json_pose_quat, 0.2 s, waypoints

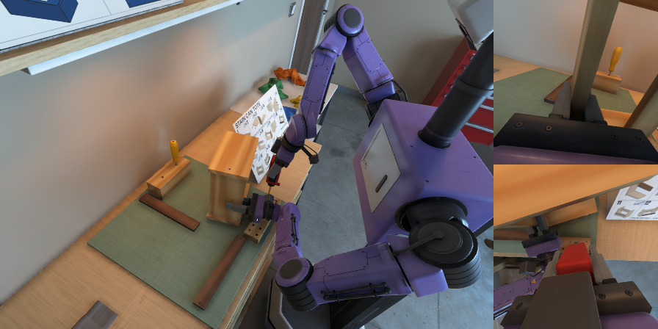R 385 -119 236, 27 -3 -96, -13 -99 -1, 46. L 515 -26 121, 100 -2 2, -2 -100 -2, 20. Base. Camera 427 535 874, 6 -71 -70, -98 -17 9
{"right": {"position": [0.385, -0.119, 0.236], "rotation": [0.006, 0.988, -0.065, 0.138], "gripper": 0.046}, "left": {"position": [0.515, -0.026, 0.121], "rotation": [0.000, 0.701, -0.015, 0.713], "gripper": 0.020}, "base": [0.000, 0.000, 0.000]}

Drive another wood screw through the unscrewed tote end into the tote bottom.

{"right": {"position": [0.384, -0.119, 0.237], "rotation": [0.006, 0.988, -0.065, 0.139], "gripper": 0.036}, "left": {"position": [0.514, -0.026, 0.111], "rotation": [0.008, 0.700, -0.010, 0.714], "gripper": 0.000}}
